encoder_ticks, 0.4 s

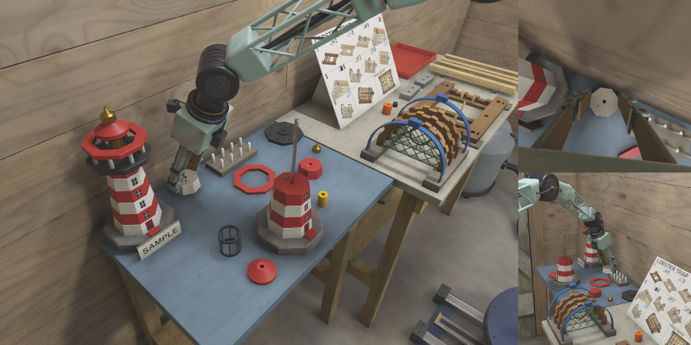R joints -35 74 49 -13 36 -152, 1020 648 38, 38 11 -92, 28 -96 0, 68. Torso joints 179. Camera 375 1061 664, 52 -57 -64, -74 -67 0
1646,2888,2605,1904,2457,314,68,179

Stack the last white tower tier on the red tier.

1633,2840,2626,1860,2506,445,47,179
